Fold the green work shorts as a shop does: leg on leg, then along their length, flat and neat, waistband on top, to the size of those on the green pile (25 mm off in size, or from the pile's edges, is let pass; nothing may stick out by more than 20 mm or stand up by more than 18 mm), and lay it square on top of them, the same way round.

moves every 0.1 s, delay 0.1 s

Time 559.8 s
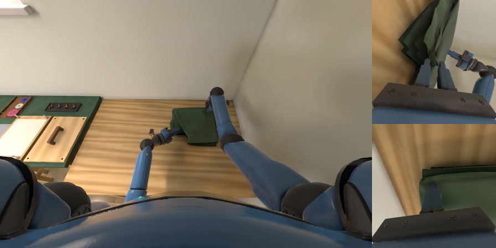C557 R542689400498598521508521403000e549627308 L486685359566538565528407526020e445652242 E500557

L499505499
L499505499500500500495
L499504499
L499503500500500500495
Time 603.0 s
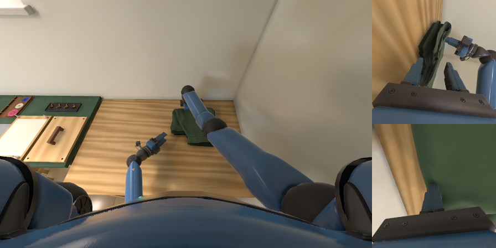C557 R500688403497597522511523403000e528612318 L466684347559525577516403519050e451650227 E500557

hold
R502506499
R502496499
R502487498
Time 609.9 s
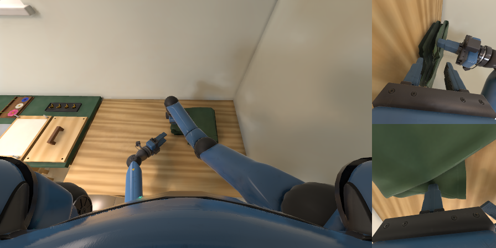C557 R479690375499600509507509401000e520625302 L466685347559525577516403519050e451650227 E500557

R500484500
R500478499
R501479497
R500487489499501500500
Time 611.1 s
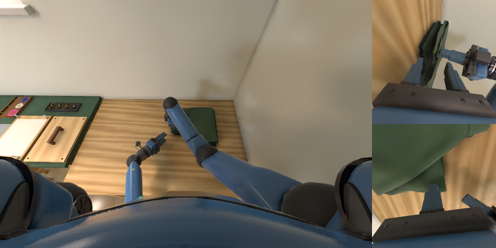C557 R479686365499600505504505400000e522631295 L466685346559525576516403519050e451650227 E500557

R500512501
R500506500
hold
hold
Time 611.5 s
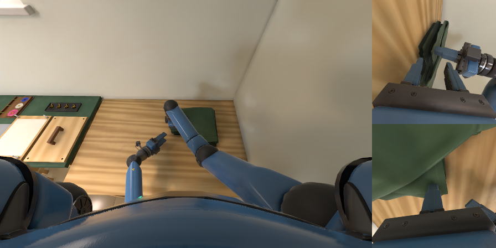C557 R479690366499600505504505400000e522631296 L466685347559525577516403519050e451650227 E500557

hold
R501497500
R502490500501500500500
R503481501
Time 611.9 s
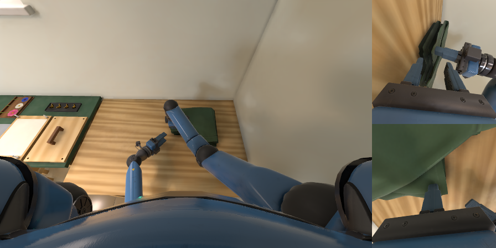C557 R479689365499600505504505400000e522631295 L466685346559525577516403519050e451650227 E500557

R504474501
R503475501501500500500
R502480501
R501489501
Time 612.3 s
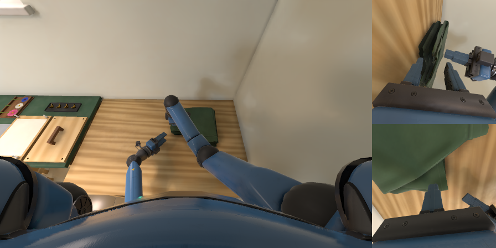C557 R481679366499600507504507400000e523631295 L466685346559525576516403519050e451650227 E500557

hold
hold
hold
R499502494
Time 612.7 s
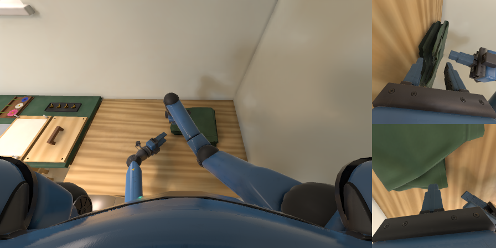C557 R481677366499600507504507400000e523631295 L466685346559525576516403519050e451650227 E500557

R498505489499500500500
R497508488
R497510490499501500500
R499513494
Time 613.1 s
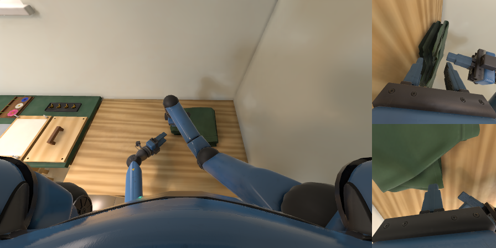C557 R480679363499600506504506400000e523633293 L466685346559525576516403519050e451650227 E500557

R500516498
R500518501
R500518501
R500514501
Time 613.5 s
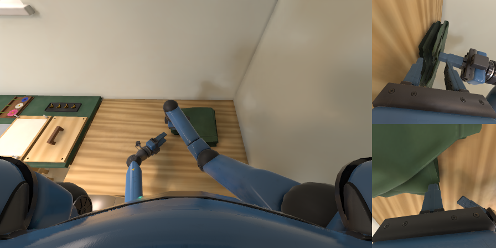C557 R480687361500600505503505400000e524634292 L466685346559525576516403519050e451650227 E500557

R500510500
R500505500
hold
hold
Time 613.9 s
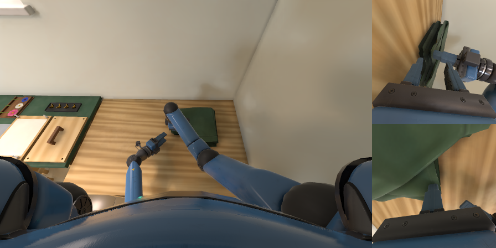C557 R479690362499600505503505400000e523634292 L466685347559525577516403519050e451650227 E500557

R501502500
R501495500
R500486499
R500478499
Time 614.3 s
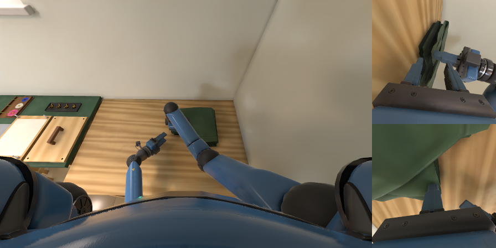C557 R480689361499600505503505400000e524634292 L466685346559525577516403519050e451650227 E500557

R501475500
R505481503501499500500
R510488507502499500500
R518491511
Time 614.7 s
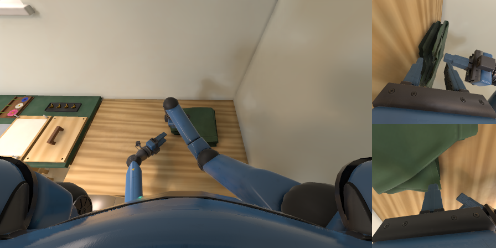C557 R481680362499600506504506400000e524634292 L466685346559525577516403519050e451650227 E500557

R524492516502500500500
R531493520503500500500
R535494522502499500500
R537495523502499500500
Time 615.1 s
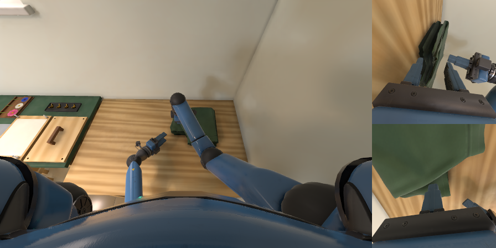C557 R493676370499600510504510401000e530634295 L466685346559525576516403519050e451650227 E500557

R538496524503500500500
R537497524503500500500
R535498522
R534499521502500499500
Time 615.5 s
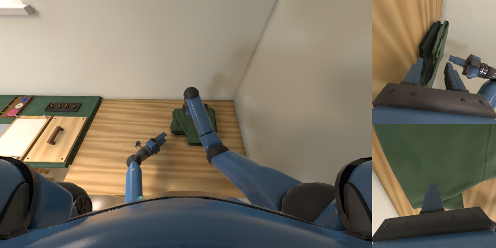C557 R509675380499599513505513401000e536632299 L466685346559525576516403519050e451650227 E500557

R535501522503500499500
R536502522
R538503523502500500500
R538504523502500500500
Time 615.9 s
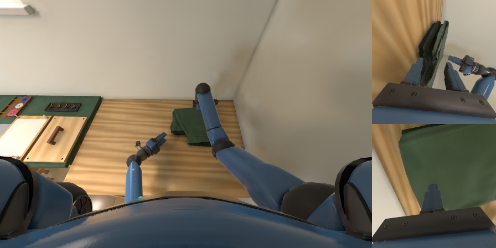C557 R525675390499599516505516401000e542630304 L466685346559525576516403519050e451650227 E500557

R537505523502500500500
R533506520502500500500
R528506517502500500500
R520507513503500500500
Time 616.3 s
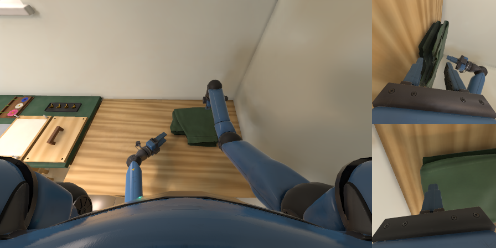C557 R538678399499598518505518402000e547626309 L466685346559525576516403519050e451650226 E500557

R512507509
R506510504
R501512502
R500516501
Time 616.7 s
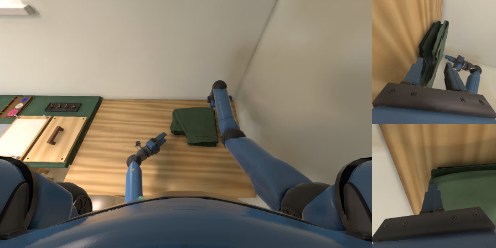C557 R545683403499598520505520402000e550624312 L466685346559525576516403519050e451650227 E500557

R500517500
R500514500
R500510500
R500505500
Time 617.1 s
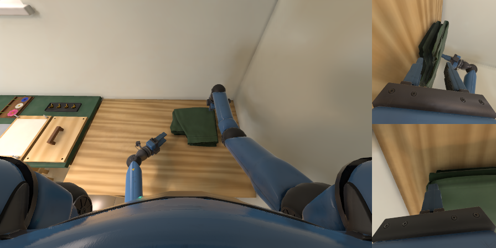C557 R545689403499598520505520402000e550623312 L466685346559525576516403519050e451650227 E500557

R500503499
hold
R500503499500500500500
R500497498
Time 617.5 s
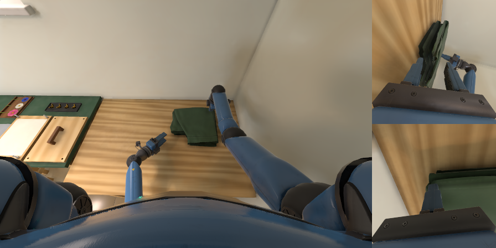C557 R545689404499598521505521402000e550623312 L466685347559525577516403519050e451650227 E500557

R500490497
R500482496501500500500
R501475495
R501476495
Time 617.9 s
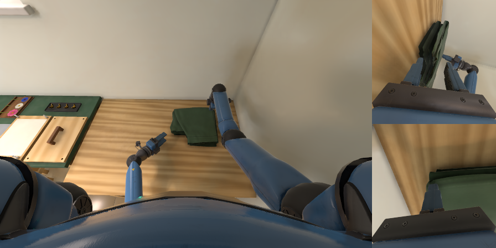C557 R545683402499598522505522403000e550626309 L466685346559525576516403519050e451650226 E500557

R501480496501500500500
R500489498
hold
R500500500
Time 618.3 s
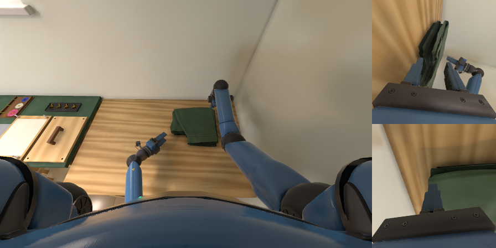C557 R545676401499597523505523403000e550627308 L466685346559525576516403519050e451650227 E500557

hold
R500499499500500500510 L499499500500500500503
R501495495500500500508 L496496501
R502491490501500500512 L492493502498499501504
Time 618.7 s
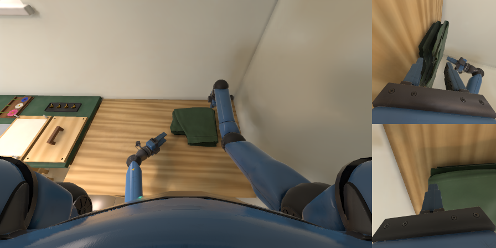C557 R545676401499597523505523403000e550627308 L466685346559525576516403519050e451650227 E500557

R503488487 L490490503
R503486484501500500512 L488488504498498501507
R503484483501500500500 L486487505498498502500
R504484481501500500512 L484486506498498502500
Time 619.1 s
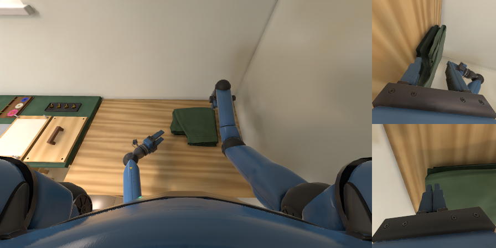C557 R546671394499597524505524403018e551633302 L461680348557528577517404523057e452650228 E500557

R504484480501500500500 L484484506498499501500
R504485479501500500506 L483483506498499501504
R504486478501500500500 L482483506498498502500
R504487477501500500506 L482483506498498502500
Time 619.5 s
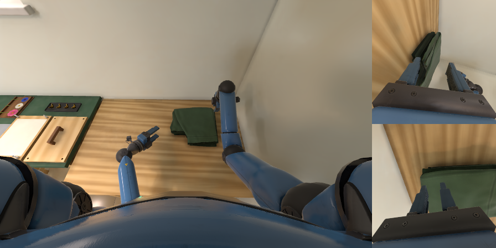C557 R548664385499596527505527404030e552637295 L453673351555532577518405526061e452651232 E500557

R504488476502500500500 L483483506498498501500
R504489475503500500506 L484483506498499501504
R504490472504500500500 L484484506498499502500
R505490470504500501506 L485486506498498502503
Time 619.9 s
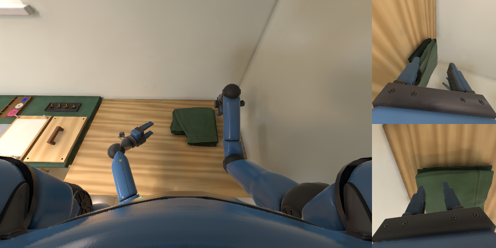C557 R550659376499595530505530405042e552641288 L447666353553535577520406529065e451651236 E500557

R505490468503500501500 L486487505498498501500
R506491466503500500505 L488488504498498501500
R506491465503500500500 L490490503498499502500
R505491466503500500506 L492492503498499502500
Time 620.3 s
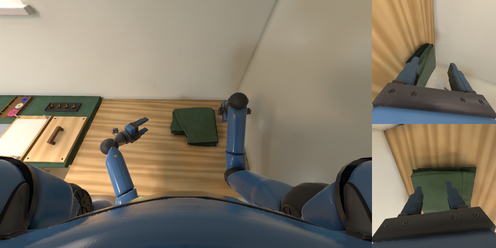C557 R553654360498593536505536407053e554648273 L440660355549539578521408533068e448652241 E500557

R504492467503500500500 L495496502
R504493469504500500506 L499499500500499500503
R505494472504500500500
R504494475503500500506 L500499499500500500500
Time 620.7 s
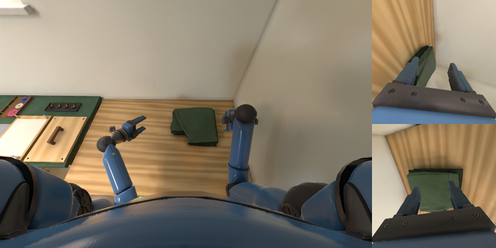C557 R554651347498591541505541409065e554650263 L438659356548541578522409535068e448652242 E500557

R503495479503500500500 L500500500
R502496485503500500500
R501498492502500500500
hold
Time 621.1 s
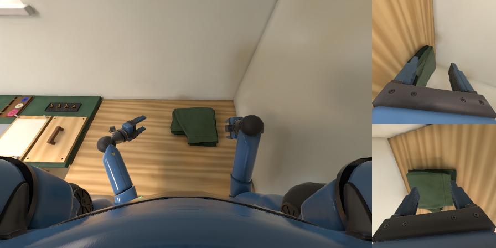C557 R556648338498589546505546411071e554652253 L438659356548541578522409535071e448652242 E500557

hold
hold
hold
hold
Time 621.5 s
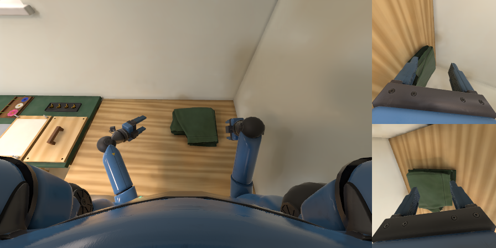C557 R556648337498588547505547412071e554652252 L438659356548541578522409535071e448652242 E500557

hold
hold
hold
hold
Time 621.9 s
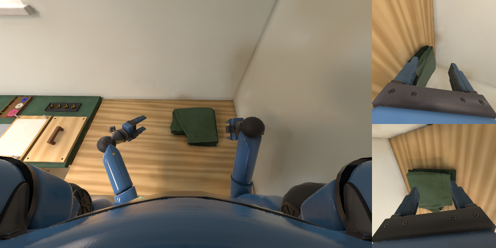C557 R556648337498589546505547412071e554652252 L438659356548541578522409535071e448652242 E500557

hold
hold
hold
hold
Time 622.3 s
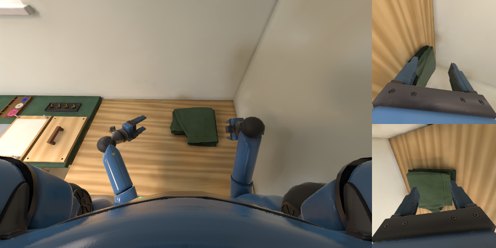C557 R556648337498589546505547412071e554652252 L438659356548541578522409535071e448652242 E500557

done
